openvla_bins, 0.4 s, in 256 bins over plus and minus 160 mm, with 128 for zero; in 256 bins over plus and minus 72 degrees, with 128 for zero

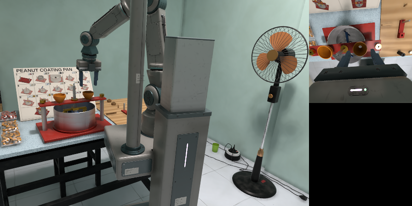R -338 -100 1132, -15 91 39, 82 -11 57, 62. Base. Camera 489, 7 -95 -29

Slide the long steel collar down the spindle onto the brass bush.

192 135 166 125 128 126 130 128 128 128
